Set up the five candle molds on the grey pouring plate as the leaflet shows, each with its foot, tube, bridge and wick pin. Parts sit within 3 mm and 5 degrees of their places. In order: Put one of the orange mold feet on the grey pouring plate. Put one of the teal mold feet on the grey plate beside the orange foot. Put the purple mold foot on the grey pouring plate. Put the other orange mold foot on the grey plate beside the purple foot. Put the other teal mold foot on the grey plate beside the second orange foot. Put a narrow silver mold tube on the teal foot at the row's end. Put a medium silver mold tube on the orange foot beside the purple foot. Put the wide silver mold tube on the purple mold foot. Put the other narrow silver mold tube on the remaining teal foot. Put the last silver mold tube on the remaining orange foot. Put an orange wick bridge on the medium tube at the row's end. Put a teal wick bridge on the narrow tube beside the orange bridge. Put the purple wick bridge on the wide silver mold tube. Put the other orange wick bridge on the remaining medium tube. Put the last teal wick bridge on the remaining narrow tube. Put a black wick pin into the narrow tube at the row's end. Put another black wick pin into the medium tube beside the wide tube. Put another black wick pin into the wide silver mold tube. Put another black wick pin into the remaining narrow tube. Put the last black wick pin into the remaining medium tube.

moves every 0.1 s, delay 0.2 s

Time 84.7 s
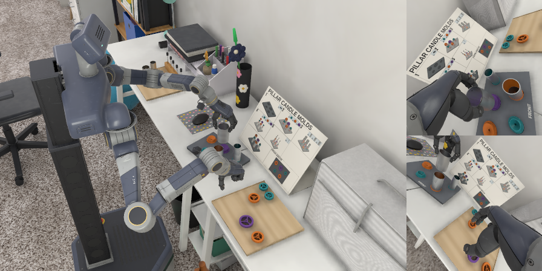C540 R516791527500600501570499571057t515510625i523582625m507582625r490540566l479539559e439765465 L515796613499600500403500522047t515485624i524424625m506422625r490457556l478458551e432764669

hold
L499499500
L499500500
L499506500500501500500
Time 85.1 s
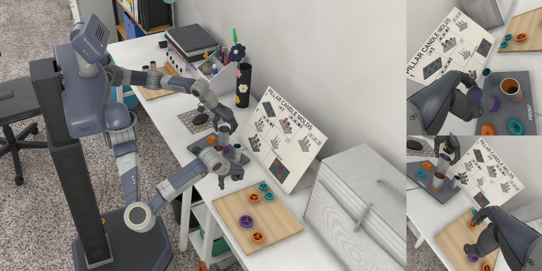C540 R516791527500600501570499571057t515510625i523582625m507582625r490540566l479539559e439765465 L515798613500600500403500523047t515485624i524424625m506422625r490457556l478458551e432765669

L499512500
L499514500
L499513500
L499511500
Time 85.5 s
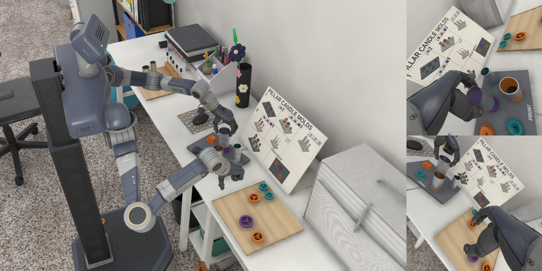C540 R516791527500600501570499571057t515510625i523582625m507582625r490540566l479539559e439765465 L516802612500600500403500523047t515485624i524424625m506422625r490457556l478458551e431767668

L499509501
L499507501
L499506501
hold
